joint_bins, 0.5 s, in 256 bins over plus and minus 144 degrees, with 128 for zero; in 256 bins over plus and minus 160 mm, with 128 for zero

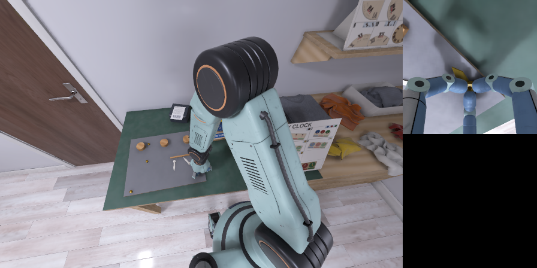R joints -30 36 134 -20 7 -149, 286 176 13, 0 0 -100, -94 -33 0, 9, tips 0 -12 132, 11 6 133, -11 6 133. Torso joints 313. Base. Head -7 56. Camera 40 201 734, 56 -7 -83, -13 -99 0

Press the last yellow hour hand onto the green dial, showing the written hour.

128 126 129 131 129 125 0 128 128 128 127 128 127 129 128 127 128 128 128 128 128 128
